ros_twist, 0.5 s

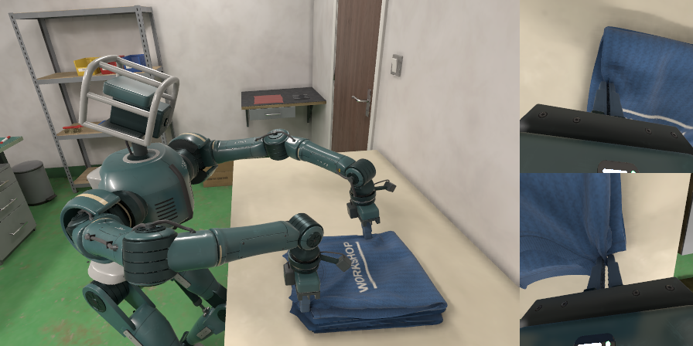R 535 -135 856, 1 0 -100, 39 -92 1, 7. L 656 153 875, 17 8 -98, 38 -92 -1, 2. Base. Camera 654 -660 1467, -33 83 -44, 94 35 -6

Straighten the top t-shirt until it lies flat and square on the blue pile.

right_twist: {linear: {x: 0.000, y: 0.000, z: 0.003}, angular: {x: 0.00, y: 0.00, z: 0.00}}
right_gripper: {position: 0.004}
left_twist: {linear: {x: 0.000, y: 0.000, z: 0.000}, angular: {x: 0.00, y: 0.00, z: 0.00}}
left_gripper: {position: 0.001}
cmd_vel: {linear: {x: 0.000, y: 0.000}, angular: {z: 0.000}}
